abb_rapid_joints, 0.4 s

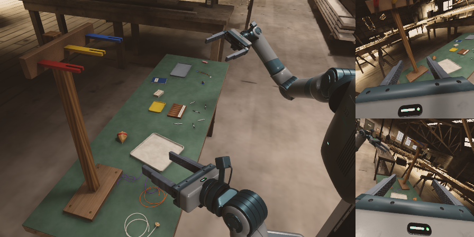R joints 0 54 49 99 122 -79 118, 496 -549 466, 69 72 -7, 70 -64 30, 128. L joints 33 24 -9 133 -133 74 -1, 643 132 412, 77 -60 -22, -64 -76 -13, 82. Torso joints 743. Camera 554 590 921, 8 -79 -61, -99 -12 3
T_ROB_R: MoveAbsJ [-0.1,54.5,48.5,98.9,122.3,-79.4,118.4], vmax, fine, tool0;
T_ROB_R: g_MoveTo 128.0;
T_ROB_L: MoveAbsJ [32.7,24.2,-8.8,132.6,-132.9,74.5,-1.2], vmax, fine, tool0;
T_ROB_L: g_MoveTo 82.1;
Set_torso [742.8];

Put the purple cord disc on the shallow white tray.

T_ROB_R: MoveAbsJ [0.0,54.5,48.5,99.1,122.2,-79.3,118.5], vmax, fine, tool0;
T_ROB_L: MoveAbsJ [30.5,11.4,-23.0,133.1,-159.7,89.0,11.1], vmax, fine, tool0;
T_ROB_L: g_MoveTo 60.2;
